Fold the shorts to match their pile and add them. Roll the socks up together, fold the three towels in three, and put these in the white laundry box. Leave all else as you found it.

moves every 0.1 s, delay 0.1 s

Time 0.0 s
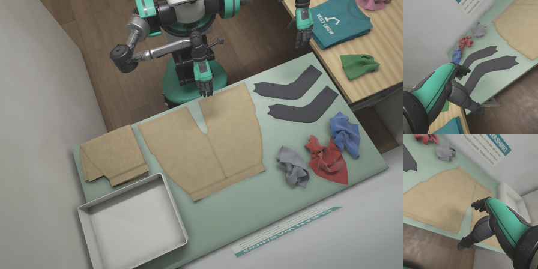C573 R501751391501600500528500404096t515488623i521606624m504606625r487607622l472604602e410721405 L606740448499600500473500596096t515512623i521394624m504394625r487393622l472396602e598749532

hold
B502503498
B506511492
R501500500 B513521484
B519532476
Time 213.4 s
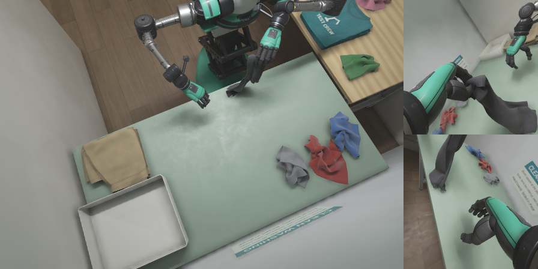C573 R490766378500600500593500463060t515509624i521584626m504584625r488585622l473587609e427734457 L557723403482588456534547581000t516452620i521437626m504439625r488446622l473444609e648721478

L511513491501496500500
L512513490500496499500
L512512490500496499500
L512513490500496500500
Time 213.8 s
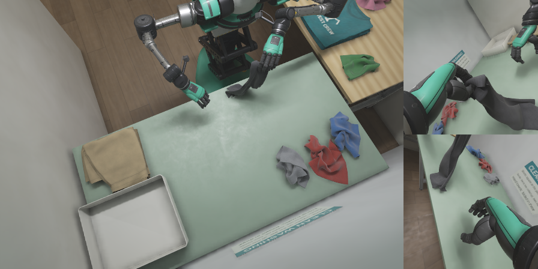C573 R490766378500600500593500463060t515509624i521584626m504584625r488585622l473587609e427734457 L562730398484589457529546584000t516452620i521437626m504439625r488446622l473444609e650724479

L512513489501496500500e503504502
L513513489501496500500e503504502
L513512489500496500500e503504502
L513514489500496500500
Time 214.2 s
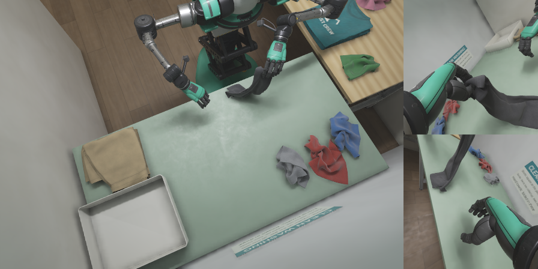C573 R490766378500600500593500463060t515509624i521584626m504584625r488585622l473587609e427734456 L567734394487589457525545585000t516452620i521437626m504439625r488446622l473444609e651726479

L513513489500496499500
L512513490501496499500
L512513490501496500500
L512514489501496500500
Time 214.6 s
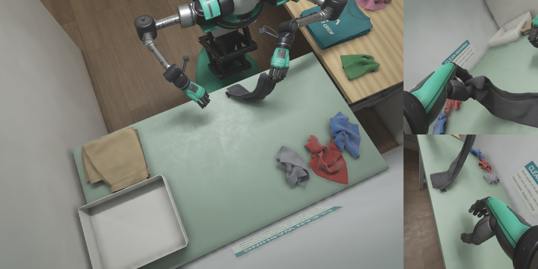C573 R490766378500600500593500463060t515509624i521584626m504584625r488585622l473587609e427734456 L573741389490589456520545587000t516452620i521437626m504439625r488446622l473444609e652729480

L512513489500496500500
L512513490500496500500
L511512491500497500500
L507508494500498500500
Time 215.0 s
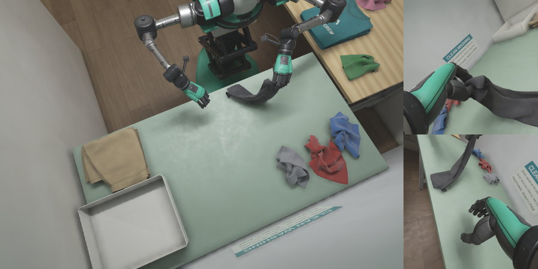C573 R490766378500600500593500463060t515509624i521584626m504584625r488585622l473587609e427734456 L578746385492590457515544589000t516452620i521437626m504439625r488446622l473444609e652732480

hold
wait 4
L500499501
hold
hold
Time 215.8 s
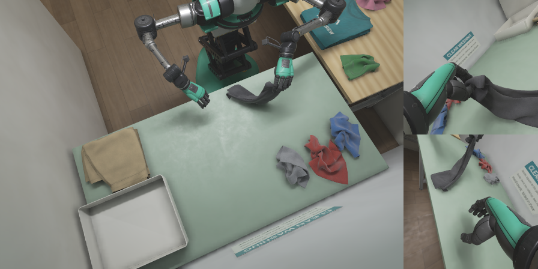C573 R490766378500600500593500463060t515509624i521584626m504584625r488585622l473587609e427734456 L580748383493590457514544589000t516452620i521437626m504439625r488446622l473444609e652733480

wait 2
L496487505500503500500
L492475509499505500500e501488503
L489469512498507501500e501485504
L489471513497507501500
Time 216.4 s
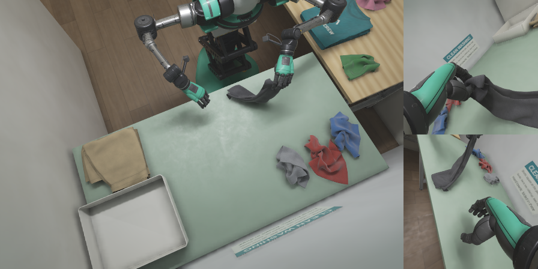C573 R490766378500600500593500463060t515509624i521584626m504584625r488585622l473587609e427734456 L579744385492590456517544588000t516452620i521437626m504439625r488446622l473444609e652731480

L489473514498507501500
L489474515498507501500
L489475516498507501500
L488476517498507500500
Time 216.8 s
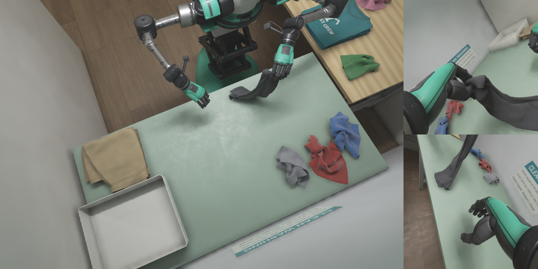C573 R490766378500600500593500463060t515509624i521584626m504584625r488585622l473587609e427734456 L574732390486588455525548584000t516452620i521437626m504439625r488446622l473444609e653727482

L488477517498507501500
L488479518498507501500
L489481518498507501500
L489482519497507501500e503493506
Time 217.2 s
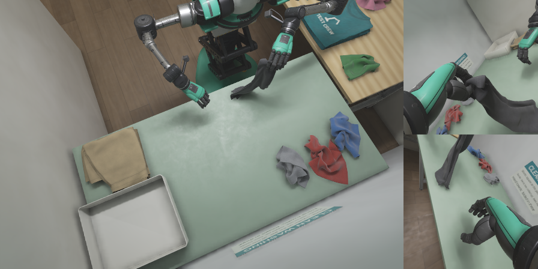C573 R490766378500600500593500463060t515509624i521584626m504584625r488585622l473587609e427734456 L568723397481586454533550580000t516452620i521437626m504439625r488446622l473444609e653724483

L489483520498509501500
L489483521498510501500
L488484523499510501500
L488485524499510501500
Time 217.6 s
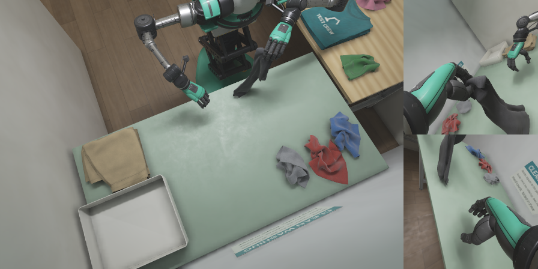C573 R490766378500600500593500463060t515509624i521584626m504584625r488585622l473587609e427734457 L564716405474585453541553574000t517451620i521437626m504439625r488446622l473444609e654722485

L488485525499511501500
L487487526499511501500
L488491525499511501500
L488495524499510501500
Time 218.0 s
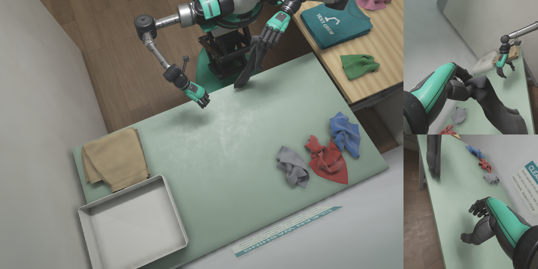C573 R490766378500600500593500463060t515509624i521584626m504584625r488585622l473587609e427734456 L558710416466583456551555566000t517451620i521437626m504439625r488446622l473444609e655722486

L489500523499508501500e504503504
L489506522500506501500e503500505
L489513521500505500500
L489518521500505500500
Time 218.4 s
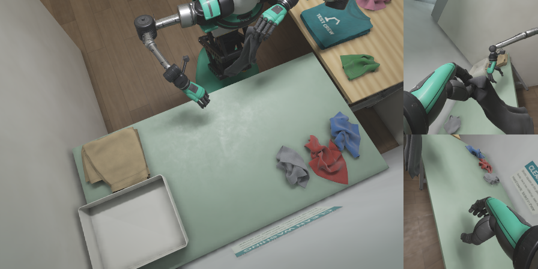C573 R490766378500600500593500463060t515509624i521584626m504584625r488585622l473587609e427734456 L553710425460582460558557559000t517451620i521437626m504439625r488446622l473444609e657723488

L490525521500505500500
L491527519500505500500
L494518512
L498507505
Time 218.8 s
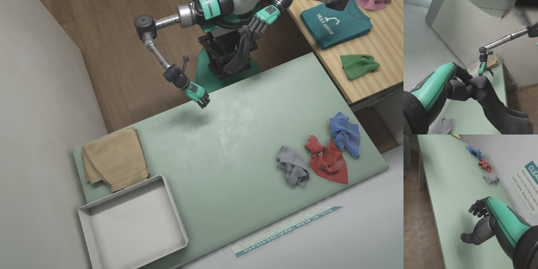C573 R490766378500600500593500463060t515509624i521584626m504584625r488585622l473587609e427734456 L549719433458582462562557555000t517451620i521437626m504439625r488446622l473444609e659727490

hold
hold
hold
hold
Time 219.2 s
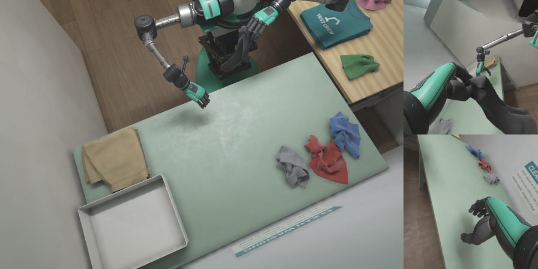C573 R490766378500600500593500463060t515509624i521584626m504584625r488585622l473587609e427734456 L548721435458582462562557554000t517451620i521437626m504439625r488446622l473444609e659728490

hold
hold
hold
hold
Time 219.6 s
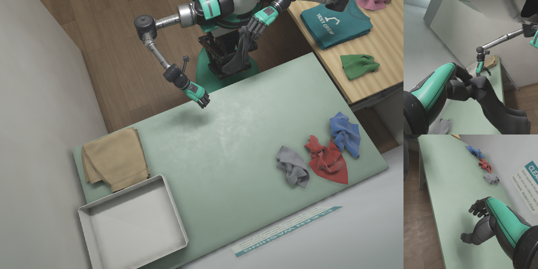C573 R490766378500600500593500463060t515509624i521584626m504584625r488585622l473587609e427734456 L548721435458582463562557554000t517451620i521437626m504439625r488446622l473444609e659728490

hold
hold
hold
hold
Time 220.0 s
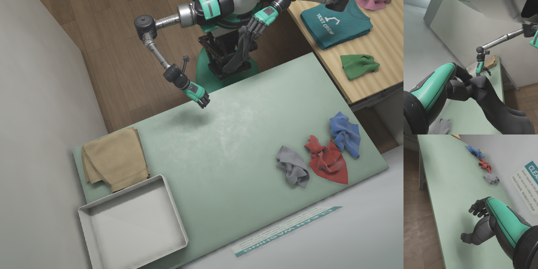C573 R490766378500600500593500463060t515509624i521584626m504584625r488585622l473587609e427734456 L548721435458582463562557554000t517451620i521437626m504439625r488446622l473444609e659728490

hold
hold
hold
hold
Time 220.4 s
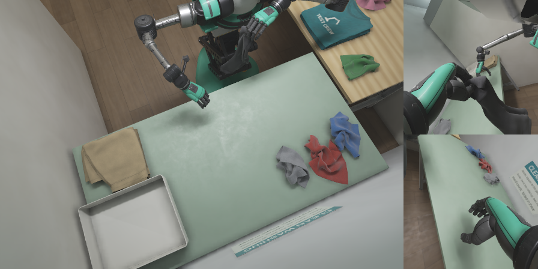C573 R490766378500600500593500463060t515509624i521584626m504584625r488585622l473587609e427734456 L548721435458582463562557554000t517451620i521437626m504439625r488446622l473444609e659728490

hold
hold
hold
hold
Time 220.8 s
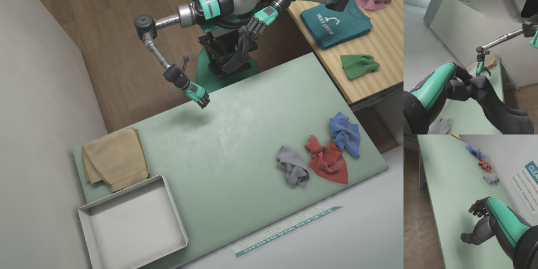C573 R490766378500600500593500463060t515509624i521584626m504584625r488585622l473587609e427734456 L548721435458582463562557554000t517451620i521437626m504439625r488446622l473444609e659728490

hold
hold
hold
hold
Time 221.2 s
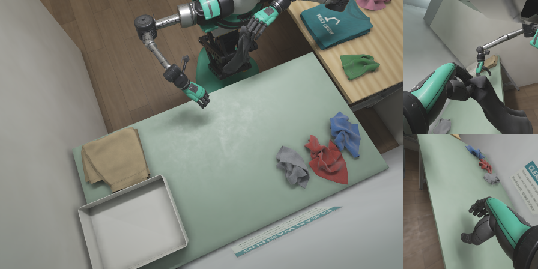C573 R490766378500600500593500463060t515509624i521584626m504584625r488585622l473587609e427734456 L548721435458582463562557554000t517451620i521437626m504439625r488446622l473444609e659728490

hold
hold
hold
hold
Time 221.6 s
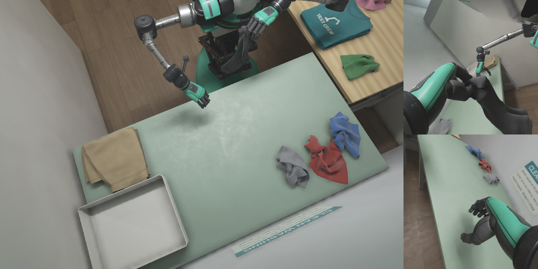C573 R490766378500600500593500463060t515509624i521584626m504584625r488585622l473587609e427734456 L548721435458582463562557554000t517451620i521437626m504439625r488446622l473444609e659728490

hold
hold
hold
hold
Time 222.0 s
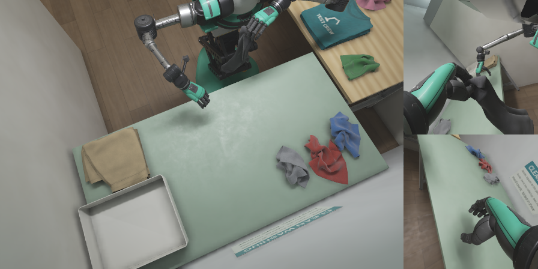C573 R490766378500600500593500463060t515509624i521584626m504584625r488585622l473587609e427734456 L548721435458582463562557554000t517451620i521437626m504439625r488446622l473444609e659728490

hold
hold
hold
hold
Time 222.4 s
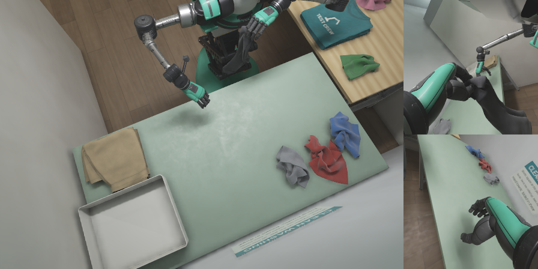C573 R490766378500600500593500463060t515509624i521584626m504584625r488585622l473587609e427734456 L548721435458582463562557554000t517451620i521437626m504439625r488446622l473444609e659728490

L499510500502494499500
L499520499503488498500
L499525499503485498500
L500524498502484498500
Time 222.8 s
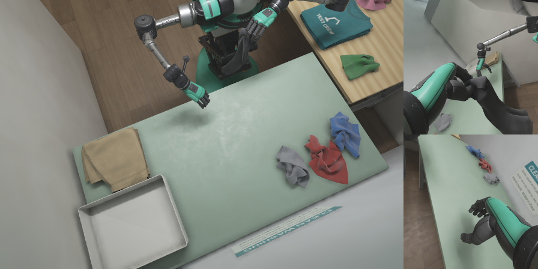C573 R490766378500600500593500463060t515509624i521584626m504584625r488585622l473587609e427734456 L548725434462584461558554560000t517451620i521437626m504439625r488446622l473444609e658727490

L500523497502484498500e492493490
L500522496503484498500
L500522496503484498500
L501522496503485498500
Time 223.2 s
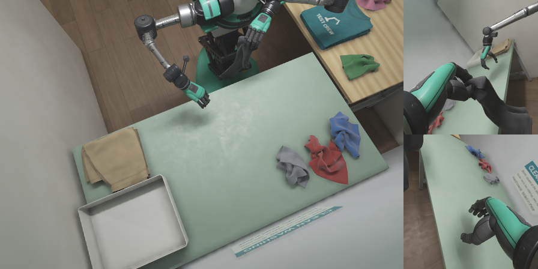C573 R490766378500600500593500463060t515509624i521584626m504584625r488585622l473587609e427734456 L549735433473586457545551574000t517451620i521437626m504439625r488446622l473444609e655725486

L502521494503488498500
L503521492503492498500
L504522489504494498500
L504522488504495498500e496505494
